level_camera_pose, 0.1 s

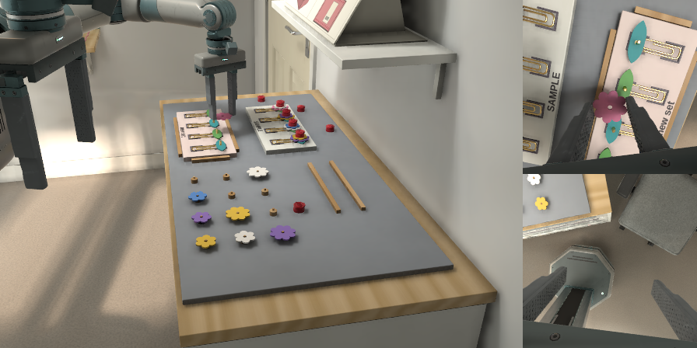R -262 305 645, 0 100 0, -15 0 -99, 128. L -108 535 1392, 0 100 -1, -84 0 -55, 49. Base. Camera 616, 0 46 89, 100 1 0
R435576411500600500485500401128 L473634598500600499416500445049 B500500500

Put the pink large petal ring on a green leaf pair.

L467634615500600500416500445045
